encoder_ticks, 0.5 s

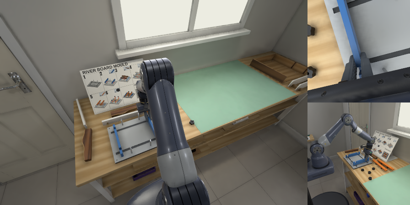R joints 9 57 71 -2 70 -6, 523 -81 830, -30 1 -95, 3 100 0, 12. Torso joints 496. Base. Camera 15 119 1524, 64 -30 -71, -42 -91 0
2152,2699,2853,2025,2839,1977,12,496,0,0,2048

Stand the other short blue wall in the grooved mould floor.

2154,2699,2871,2025,2808,1974,0,496,0,0,2048
